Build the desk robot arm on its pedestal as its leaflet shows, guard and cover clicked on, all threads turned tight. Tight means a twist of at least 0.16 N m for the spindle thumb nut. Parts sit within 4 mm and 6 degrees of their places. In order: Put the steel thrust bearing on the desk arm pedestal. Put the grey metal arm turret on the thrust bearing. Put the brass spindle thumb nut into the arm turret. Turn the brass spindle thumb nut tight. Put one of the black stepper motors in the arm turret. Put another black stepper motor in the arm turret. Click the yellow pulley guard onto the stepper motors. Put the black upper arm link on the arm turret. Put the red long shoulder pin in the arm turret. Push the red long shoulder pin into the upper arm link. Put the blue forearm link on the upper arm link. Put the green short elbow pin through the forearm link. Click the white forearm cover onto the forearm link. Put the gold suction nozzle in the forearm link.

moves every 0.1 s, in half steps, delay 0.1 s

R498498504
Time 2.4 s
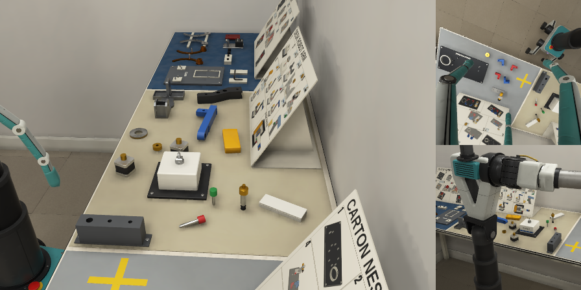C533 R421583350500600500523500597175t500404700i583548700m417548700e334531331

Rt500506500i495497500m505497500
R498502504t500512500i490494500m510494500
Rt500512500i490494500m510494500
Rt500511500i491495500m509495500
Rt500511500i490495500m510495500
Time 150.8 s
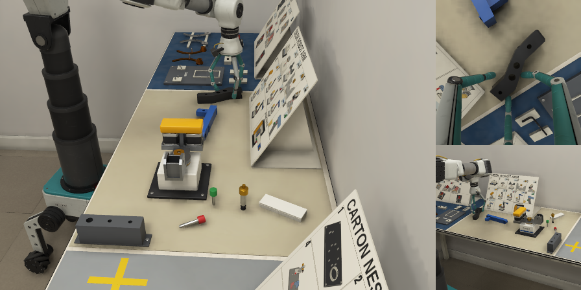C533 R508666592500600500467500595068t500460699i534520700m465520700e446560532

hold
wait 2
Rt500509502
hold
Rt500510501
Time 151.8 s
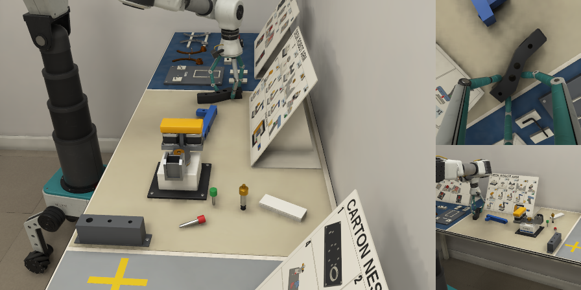C533 R508667592500600500467500595055t500478701i534520700m465520700e446561532

Rt500514497
Rt500515496
Rt500516495i501499500
Rt500516495
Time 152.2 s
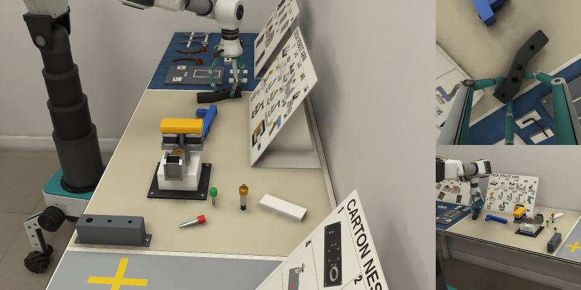C533 R508667592500600500467500594054t500486700i535523700m465525700e446561532

Rt500516494
Rt500514495m500494500
hold
R498490504
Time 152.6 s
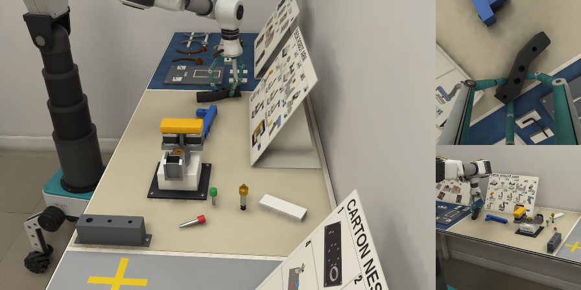C533 R508667592500600500467500594054t500489699i535526700m464527700e446561532

R498476504e504482500
R498462499
R498452490
R492446474
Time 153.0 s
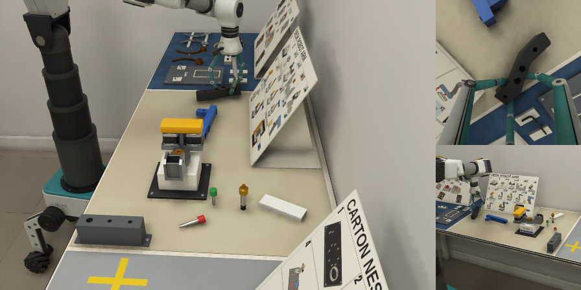C533 R508664592500600500467500594054t500489699i535526700m464527700e446559532

R486440454
R484444444
R486456449
R489470466
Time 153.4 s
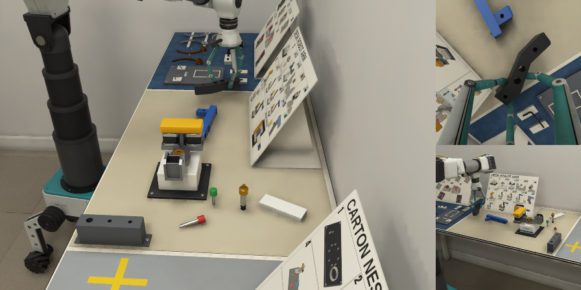C533 R507655585501600500467500594054t500489699i535526700m464528700e446553522

R494484484
R498492495499500502500
hold
hold
